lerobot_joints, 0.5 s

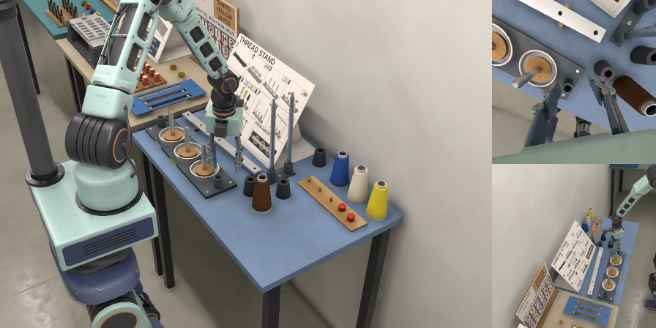R joints -43 44 -19 115 31 27 -48, 421 195 91, 0 0 -100, 75 -67 0, 60. Torso joints 437. Base. Camera -187 -1024 1151, 38 69 -62, 87 -49 0
{"j1.pos": -42.8, "j2.pos": 43.7, "j3.pos": -19.5, "j4.pos": 114.7, "j5.pos": 30.7, "j6.pos": 26.5, "j7.pos": -47.8, "grip.pos": 43, "t1.pos": 437.2, "forward.pos": 0.0, "left.pos": 0.0, "turn_left.pos": 0.0}

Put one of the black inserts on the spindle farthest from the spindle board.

{"j1.pos": -33.9, "j2.pos": 45.9, "j3.pos": -20.1, "j4.pos": 109.0, "j5.pos": 29.0, "j6.pos": 30.0, "j7.pos": -54.2, "grip.pos": 43, "t1.pos": 437.5, "forward.pos": 0.0, "left.pos": -0.1, "turn_left.pos": 0.0}
